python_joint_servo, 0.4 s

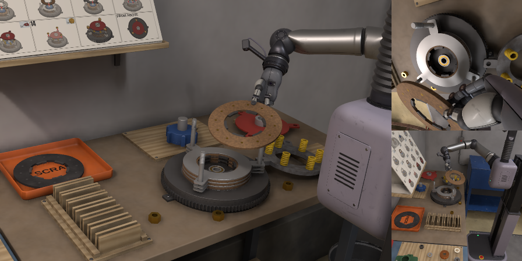R joints 117 50 57 88 -27 -82 84, 459 -90 212, -48 86 -14, 6 -13 -99, 0, tips 13 33 104, 20 45 105, 5 46 105, -9 36 46. Torso joints 780. Base. Camera -393 772 676, 71 -57 -41, -60 -80 8
arm.servo_j([2.047, 0.881, 1.002, 1.533, -0.478, -1.427, 1.472])
arm.gripper.move(0.000)
arm.move_thumb(0.013, 0.033, 0.104)
arm.move_index(0.020, 0.045, 0.105)
arm.move_middle(0.005, 0.046, 0.105)
arm.move_ring(-0.009, 0.036, 0.046)
torso.move(0.780)
base.move(0.000, 0.000, 0.000)

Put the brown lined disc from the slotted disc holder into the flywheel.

arm.servo_j([1.933, 0.634, 1.018, 1.094, -0.392, -1.599, 1.370])
arm.move_thumb(0.022, 0.079, 0.065)
arm.move_index(0.012, 0.018, 0.088)
arm.move_middle(0.003, 0.022, 0.089)
